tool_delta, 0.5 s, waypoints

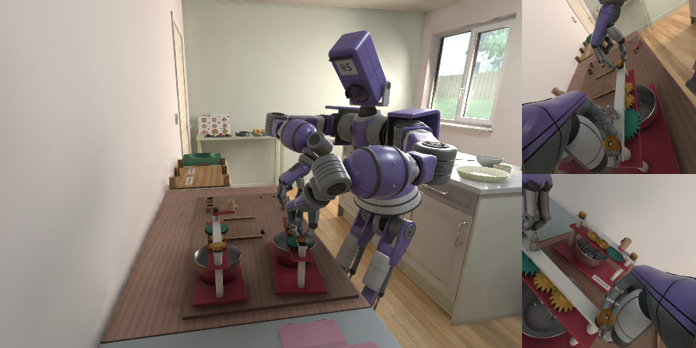R 103 362 906, 0 100 0, -96 0 -28, 19, tips 13 29 124, 24 64 126, 6 63 125, -11 43 56. L 111 363 675, 0 100 0, 47 0 -88, 20, tips 16 -29 124, 24 -64 125, 6 -64 125, -10 -43 56. Base. Camera 542, 0 28 96, 100 0 0

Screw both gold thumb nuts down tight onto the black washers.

R500499500500501410508t501497500i500504500m500505500r500500500 L500500500499501409507t500504500i500496500m500497500r500500500 B500500500
